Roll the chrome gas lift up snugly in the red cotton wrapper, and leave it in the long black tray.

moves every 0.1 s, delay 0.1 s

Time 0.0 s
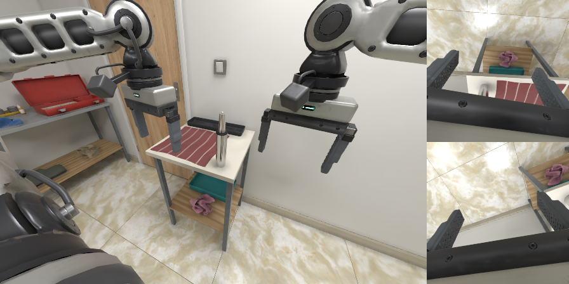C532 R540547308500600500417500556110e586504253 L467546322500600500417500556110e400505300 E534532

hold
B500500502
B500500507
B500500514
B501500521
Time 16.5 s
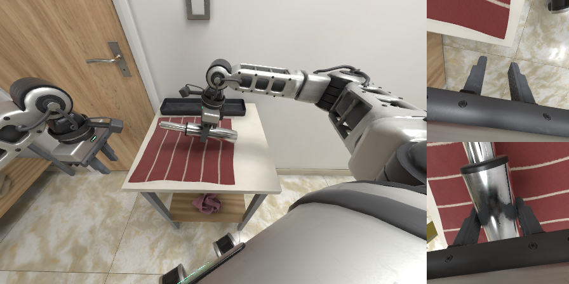C548 R489593339480598497497503600049e574542325 L425589305500600500495500400033e391554245 E472548

R480521488502503485500e455506507
R489521493501501491500e473507502
R496520497e489506500
R500515499500500500500
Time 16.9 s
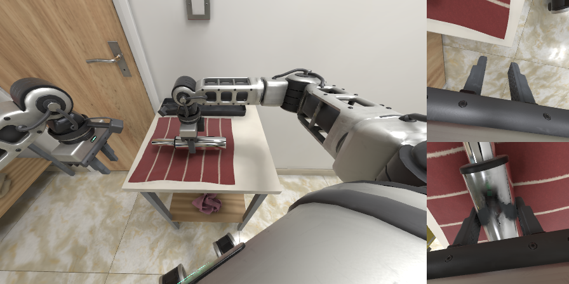C548 R482603335500600500501500600049e554545330 L425589305500600500495500400033e391554245 E472548

R501508499
hold
hold
hold
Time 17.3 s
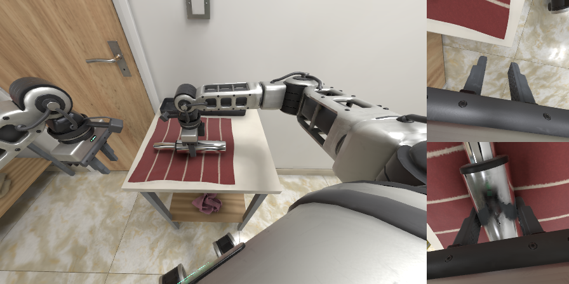C548 R482607335500600500501500600049e554547329 L425588305500600500495500400033e391554245 E472548

R500498500500500499500
R500500500500500499525
R500499500500500500500
hold
hold
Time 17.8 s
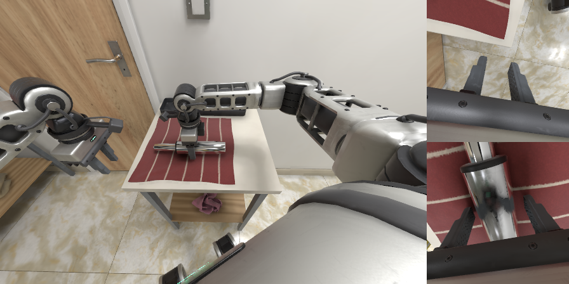C548 R482606335500600500501500600074e553546330 L425588305500600500495500400033e391554245 E472548

R501499499 L500501500
R504485499 L502504500
R509470498500500500492 L505507501e500497501
R517466492 L507510502e499493502
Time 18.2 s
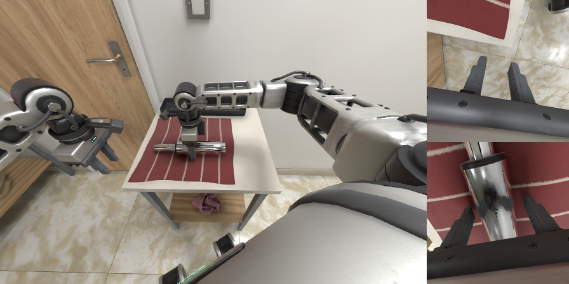C548 R482604335500600500501500600074e554545330 L426589305500600500495500400033e391554245 E472548

R526471485500500500485 L507512502e499493503
R535484475 L509515502500499500500
R540497468499500499484 L510516503
R541505466 L511517503
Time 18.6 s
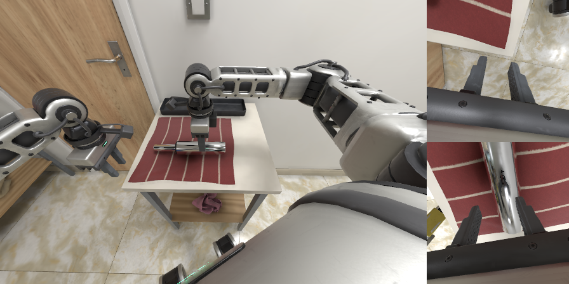C548 R493592328500600501501499600052e566540329 L429595306500600500496500400033e391553246 E472548

R539509466 L510516503
R533517468500500500500 L509514502
R525525471 L508512502
R517526476 L507511502
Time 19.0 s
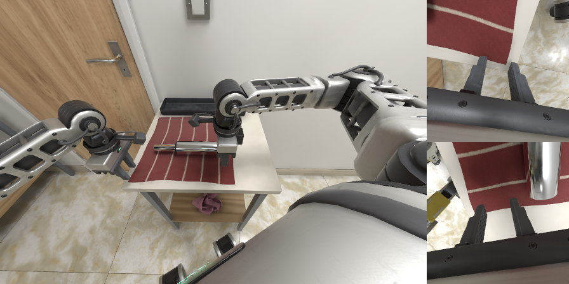C548 R510596314500600501501499600036e581541323 L433602307500600500496500400033e394556248 E472548

R511522483499500500497 L505508502
R506513491 L502504501
hold
hold
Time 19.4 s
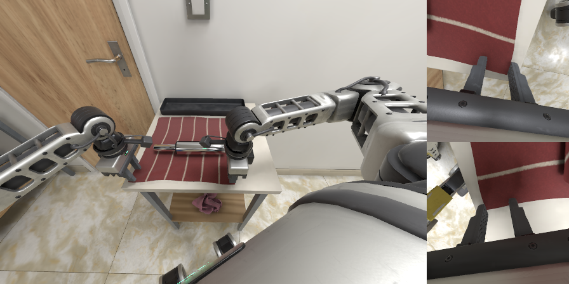C548 R515605306500600500501500600033e586545319 L435605308500600500496500400033e395558248 E472548

R500500500
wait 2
R499506500500501500500 L499505500
R499511499500503500500 L499511500
R499511499 L499511500
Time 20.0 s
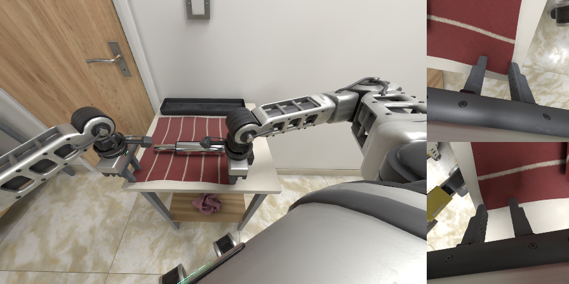C548 R515606306500600500502500600033e586545319 L435606308500600500496500400033e395558248 E472548

R500507500500501500495 L500507500500500500495
R500503500 L500504499
R500501499500500500490 L500501498500500500483
R500502496500500500490 L500501495
